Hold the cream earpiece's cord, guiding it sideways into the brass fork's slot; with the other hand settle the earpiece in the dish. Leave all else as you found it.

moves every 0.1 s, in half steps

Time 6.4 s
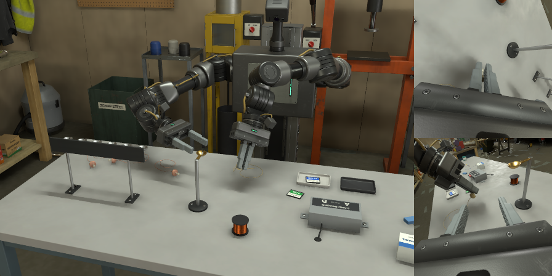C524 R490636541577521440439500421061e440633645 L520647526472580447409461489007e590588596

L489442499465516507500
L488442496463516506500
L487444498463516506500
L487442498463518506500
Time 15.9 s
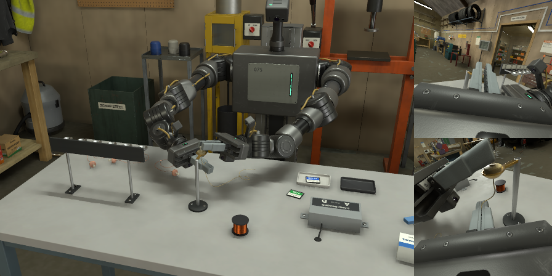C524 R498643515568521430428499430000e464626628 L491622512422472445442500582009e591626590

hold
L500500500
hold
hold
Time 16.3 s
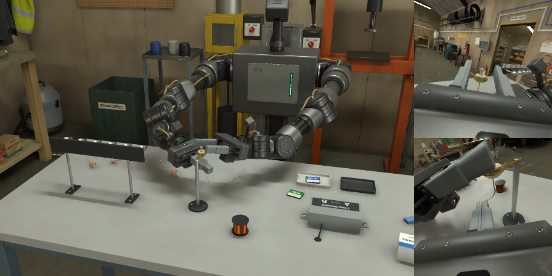C524 R498643515568521430428499430000e464626628 L491622512421472445442500582044e591626590

R500500500500500500535 L502498501501500498504
L504494502
L509488504500500500504
L511484510500500500500
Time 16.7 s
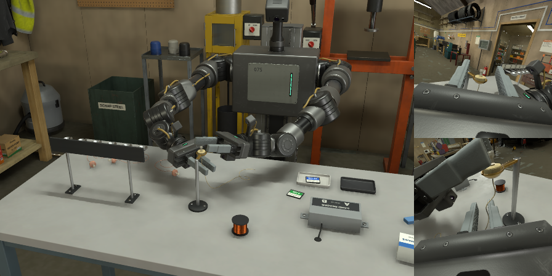C524 R498644515568521430428499430027e464626628 L492621513421473445442500582052e593624589

R498498504 L514480512504500497504
R494496508499500497500 L520474514507500490500
R482494518497500496500 L523472516512500484504
R469490531496500494500 L524470519515500478500
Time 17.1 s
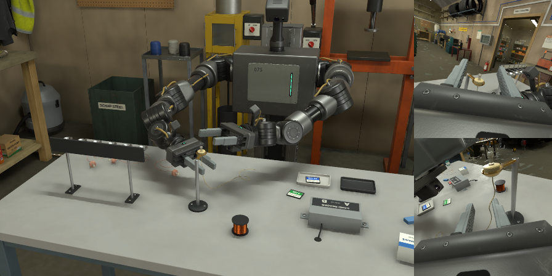C524 R497643516568520430428500430035e461628629 L496617515420479443442499582060e602613586

R459482542493500492518 L524472519518500473504e555400498
R454474549491500491500 L525472521519502471500e547398505
R453466550491500491525 L526472520519502471500e541408511
R453460550493500492500 L526476520520502472500e532418516
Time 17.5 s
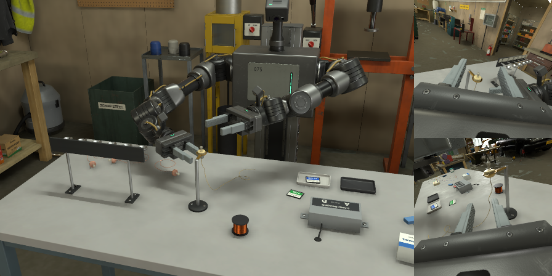C524 R488638525569513429428500431035e448635638 L500612519418501443443500582064e612595586

R458462544493500492500 L525478517519500476500
R468470533494500495500 L518482513513500482500
R481482520 L512490508508500488503
R492492507498498499500
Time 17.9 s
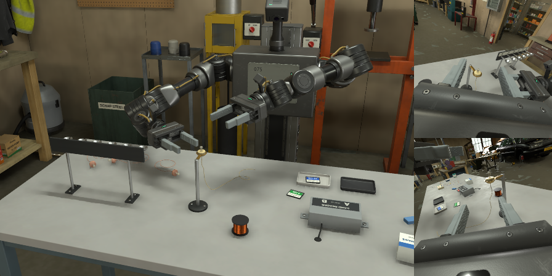C524 R481632532569508428428500431060e441637645 L504608521419517444443500582067e616584589

hold
hold
hold
hold
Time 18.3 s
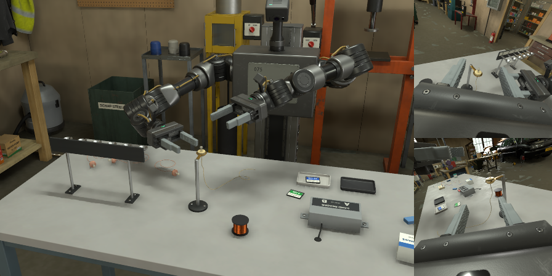C524 R481632532570507429428500430060e441637645 L504608521419518444443500582067e616584589

hold
hold
hold
hold
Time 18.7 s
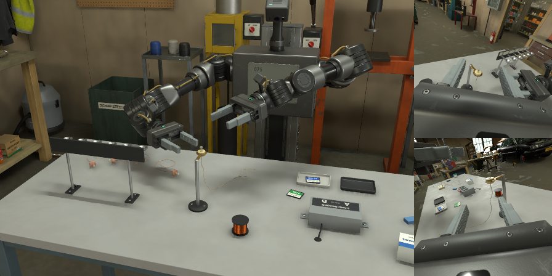C524 R481632532570507429428500430060e441637645 L504608521419518444443500582067e616584589

hold
hold
